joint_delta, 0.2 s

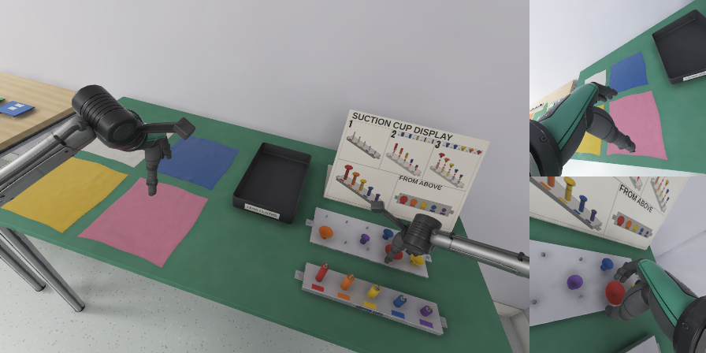R joints -49 127 27 95 65 -54 102, 560 -426 32, 1 1 -100, 63 -77 0, 58, tips 15 10 124, 24 83 125, 6 83 125, -10 41 66, -21 39 60. L joints 91 43 -64 90 59 -84 42, 623 192 228, 0 0 -100, -100 -1 0, 96, tips 15 12 123, 21 -106 124, 4 -106 125, -13 -107 122, -28 -104 102. Torso joints 242. Base. Camera 191 21 619, 74 -11 -67, -4 -99 11

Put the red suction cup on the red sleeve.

R485513505489507487529501t500500500i500500500m500499500r500500500l500501499
